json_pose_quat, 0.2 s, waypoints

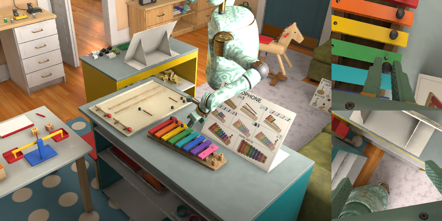R 327 -363 382, 41 -2 -91, -2 -100 1, 110. L 249 622 106, 39 -32 -86, -65 -76 -1, 15. Base. Camera 258 2058 1127, 7 -83 -55, -100 -8 0
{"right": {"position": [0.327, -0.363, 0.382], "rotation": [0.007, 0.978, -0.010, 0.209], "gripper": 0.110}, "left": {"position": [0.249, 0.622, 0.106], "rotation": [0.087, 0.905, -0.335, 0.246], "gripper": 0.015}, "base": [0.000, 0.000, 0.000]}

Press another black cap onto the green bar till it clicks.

{"right": {"position": [0.326, -0.364, 0.382], "rotation": [0.007, 0.978, -0.011, 0.210]}, "left": {"position": [0.249, 0.620, 0.105], "gripper": 0.000}}
